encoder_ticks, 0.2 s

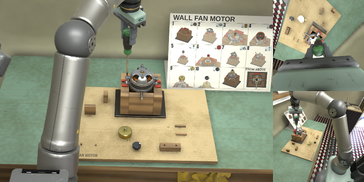R joints 13 23 -9 73 5 81 -152, 566 -184 326, 5 0 -100, 77 63 4, 32. Torso joints 467. Base. Camera -701 -164 1191, 76 -3 -65, -1 -100 4
2199,2315,1941,2881,2105,2971,322,32,467,0,0,2048

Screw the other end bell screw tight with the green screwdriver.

2207,2313,1951,2892,2102,2959,265,22,467,0,0,2048
